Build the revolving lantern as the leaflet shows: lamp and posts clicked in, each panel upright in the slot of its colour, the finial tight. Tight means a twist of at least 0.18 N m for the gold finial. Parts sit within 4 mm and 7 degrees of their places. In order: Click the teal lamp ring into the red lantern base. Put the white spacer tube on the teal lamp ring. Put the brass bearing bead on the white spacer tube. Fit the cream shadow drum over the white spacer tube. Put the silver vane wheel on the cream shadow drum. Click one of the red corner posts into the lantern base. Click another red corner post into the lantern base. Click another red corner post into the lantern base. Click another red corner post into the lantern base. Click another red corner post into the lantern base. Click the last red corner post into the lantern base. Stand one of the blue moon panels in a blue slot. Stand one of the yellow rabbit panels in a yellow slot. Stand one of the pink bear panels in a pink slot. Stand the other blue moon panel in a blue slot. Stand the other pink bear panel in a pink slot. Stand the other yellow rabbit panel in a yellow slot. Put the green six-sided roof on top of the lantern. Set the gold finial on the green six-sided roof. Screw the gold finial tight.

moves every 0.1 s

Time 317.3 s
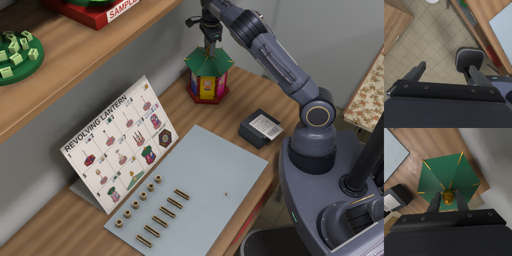C549 R521758574500600500454500589036e545679502 L549723303500600500485500599110e617653340

R502499499500447500500
R502499499500448500500
R501498500500448500500e508495505
R502499500500447500500
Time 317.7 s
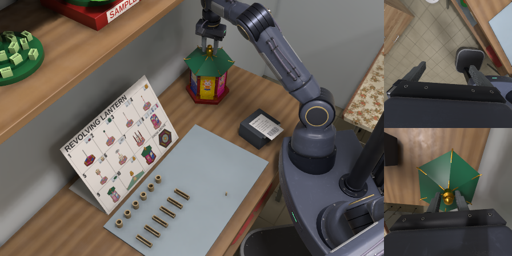C549 R521758574500600500408500539036e550675505 L549723303500600500485500599110e617652340

R502499500500447500500
R502499500500448500500
R501498500500448500500
R501499500500447500500
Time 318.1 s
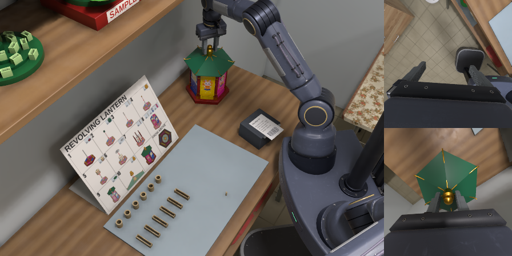C549 R522758574500600500412500452036e555673508 L549723303500600500485500599110e617652340

R502499500500448500500
R502499500501447500500
R501499500501447500500
R501499500500447500500e506499505
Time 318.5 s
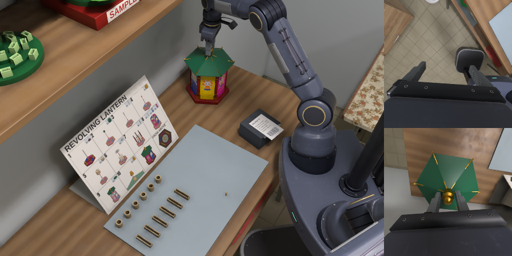C549 R522758574500600501473500404036e559671511 L549723303500600500485500599110e617652340

R501499500500448500500
R501499500500448500500
R501499501500447500500
R501499501500448500500
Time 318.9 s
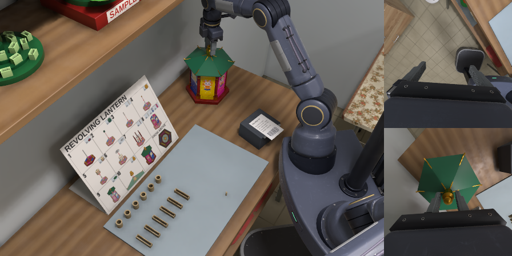C549 R522758575500600500550500413036e562671514 L549723303500600500485500599110e617652340

R501499500501448500500
R500499499501447500500
R500499499500459500500
R501499500500481500500
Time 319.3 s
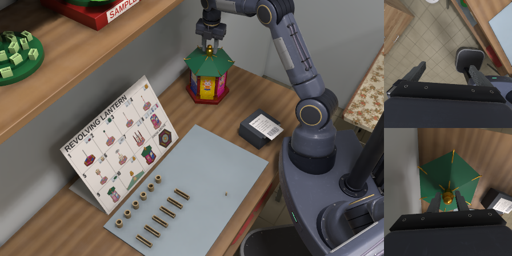C549 R521758575500600500595500468036e566671516 L549723303500600500485500599110e617652340

hold
hold
R501499500500500500492
hold
hold
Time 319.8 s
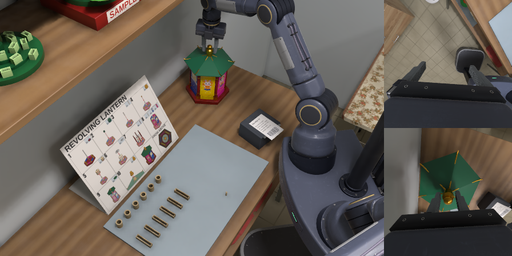C549 R521758575500600500596500473036e566671517 L549723303500600500485500599110e617652340

hold
R502499499500501500492
hold
R501499499500500500500
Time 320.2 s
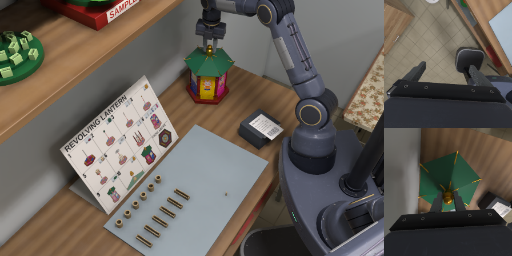C549 R521758575500600500596500472027e566671517 L549723303500600500485500599110e617652340

hold
R502499499500512500492
R502499499500533500500
R502500499500548500500
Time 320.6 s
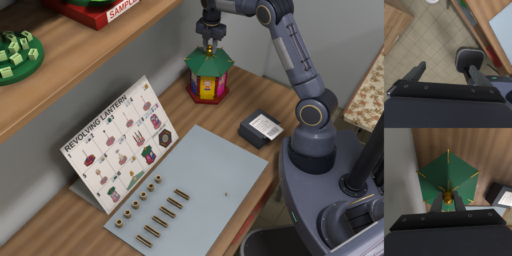C549 R522758575500600500582500443027e565671516 L549723303500600500485500599110e617652340

R502500499500552500500e490501492
R502500499500553501500
R501501499500553501500
R501501499500553500500
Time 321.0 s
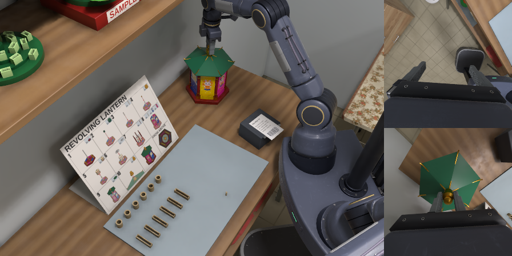C549 R522758574500600500516500401027e561671513 L549723303500600500485500599110e617652340

R501501499500552500500
R501501499500552500500
R501502499500552500500
R501502500500553500500e487505492
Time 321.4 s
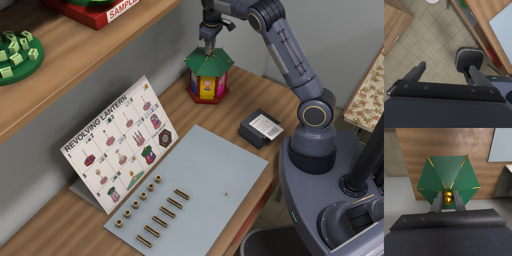C549 R522758574500600500441500420027e558672510 L549723303500600500485500599110e617652340

R501502500500553500500
R501502500500553500500
R501502500500552500500
R501502500500552500500
